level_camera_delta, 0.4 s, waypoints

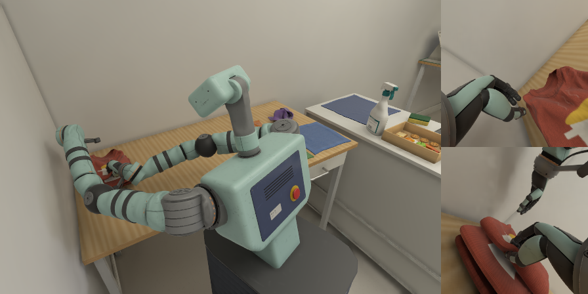R -496 686 866, -48 79 38, -61 -61 50, 2, tips 13 33 103, 18 47 104, 3 48 105. L -601 596 905, -10 98 19, 47 21 -86, 15, tips 13 -26 105, 18 -53 105, 3 -53 105. Base. Camera 1523, -2 55 84, 100 4 0

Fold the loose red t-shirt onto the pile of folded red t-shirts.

R507499489500500500498t500503499i500497499m500498499 L500500500501500500499t500500500i500500500m500501500 B500500500
